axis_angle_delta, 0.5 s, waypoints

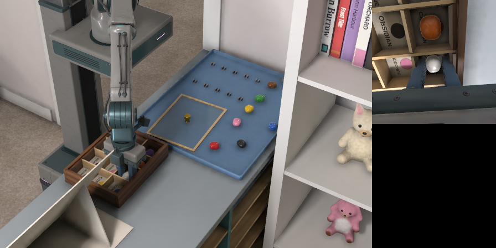R 479 -474 29, 0 0 -100, 100 2 0, 27. Base. Camera 1302 -1418 1291, -42 63 -65, 84 55 0

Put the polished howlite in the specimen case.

position: 0.0 0.0 2.7; rotation: -0.14 0.96 -0.24 0.1
base: 0.0 0.0 0.0
